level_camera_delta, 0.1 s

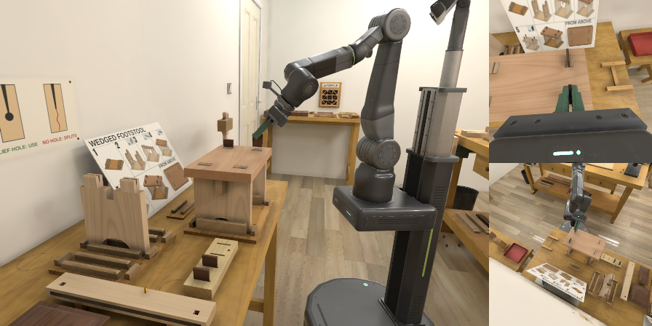R 44 180 1001, -63 76 17, 25 0 97, 5. Base. Camera 441, 0 27 96, 100 -1 0

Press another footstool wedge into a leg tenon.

R499506499500500500495
